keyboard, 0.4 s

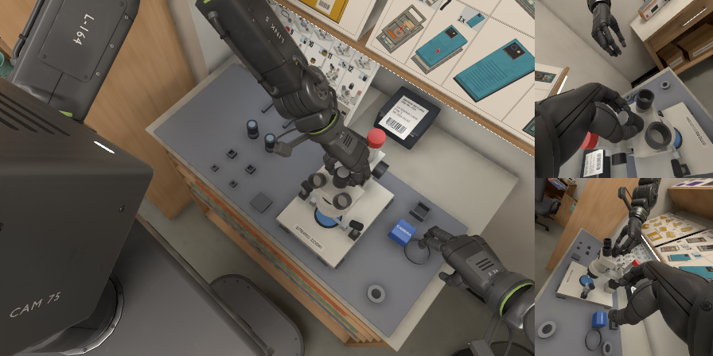R 246 614 129, -11 97 23, -41 -26 87, 45, tips 12 11 104, 20 68 105, 5 68 105, -8 34 55, -18 33 50. L 111 628 293, 2 100 1, -88 1 48, 25, tips 14 -20 104, 20 -57 105, 5 -57 105, -8 -35 48, -18 -34 44. Base. Camera 883, -4 91 42, 100 5 0

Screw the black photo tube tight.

R> x1 L> s1 i1 e34 j1 x15 thumb -1 -1 0 ring 0 -2 -1 little 0 -1 -1
